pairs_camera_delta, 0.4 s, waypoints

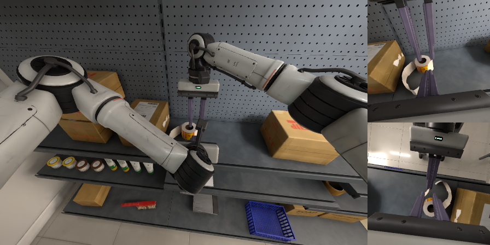R 46 4 484, -1 84 55, -99 -7 8, 26. L 43 66 494, 9 -11 99, 99 7 -8, 0. Base. Head 5 41. Camera 1371, 0 -75 -66

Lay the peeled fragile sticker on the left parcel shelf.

R: position x=+0 y=+0 z=+0 rotation rx=+0.0 ry=+4.8 rz=+3.6 | L: position x=-53 y=-9 z=-46 rotation rx=-6.4 ry=-6.6 rz=+15.6 | head pan=-0.1 tilt=-0.1
